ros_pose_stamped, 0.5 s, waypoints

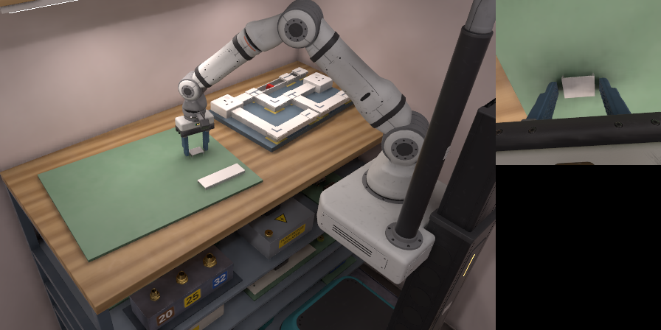R 584 300 907, 0 0 -100, 19 98 0, 56. Base. Camera -377 969 1744, 58 -54 -61, -66 -75 4
pose: {position: {x: 0.5842, y: 0.2998, z: 0.9066}, orientation: {x: -0.095, y: -0.995, z: -0.001, w: 0.002}}
gripper: {position: 0.0563}
base: {forward: 0.0000, left: 0.0000, turn_left: 0.000}

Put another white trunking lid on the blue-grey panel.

pose: {position: {x: 0.5841, y: 0.2997, z: 0.9041}, orientation: {x: -0.095, y: -0.995, z: -0.001, w: 0.002}}
gripper: {position: 0.0323}
